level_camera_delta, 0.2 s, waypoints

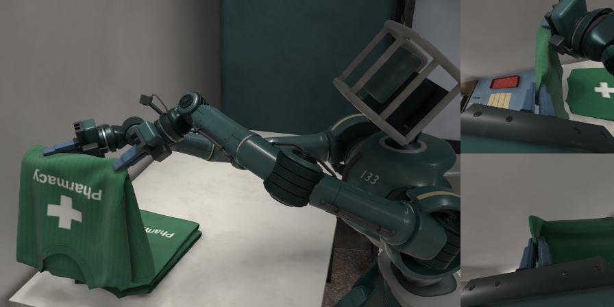R -430 462 1020, -93 15 -33, 8 97 22, 7. L -246 456 950, -80 59 -10, 31 55 77, 8. Base. Camera 1658, 0 41 91, 100 1 0

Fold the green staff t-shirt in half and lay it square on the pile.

R495501509499502501498 L495501508502501500499 B500500500
